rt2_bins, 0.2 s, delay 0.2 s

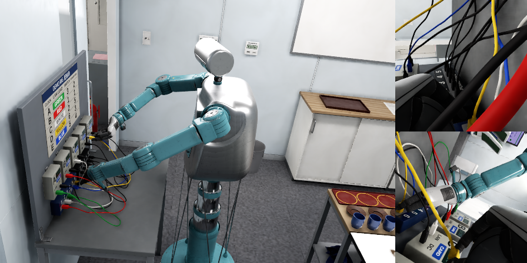R 599 -26 250, 88 33 -34, -35 94 0, 3, tips 15 35 125, 16 60 125, 7 45 62. L 636 97 74, 72 -4 -69, 3 100 -3, 15, tips 14 -25 124, 15 -67 126, 6 -44 74. Base. Camera 166 1502 1138, -4 -89 -46, -99 -1 10

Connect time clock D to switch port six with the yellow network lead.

0 123 127 124 125 141 116 255 128 128 128 128 128 128 128 128 128 106 124 154 128 124 120 214 129 125 128 128 128 128 128 128 128 128 128 128
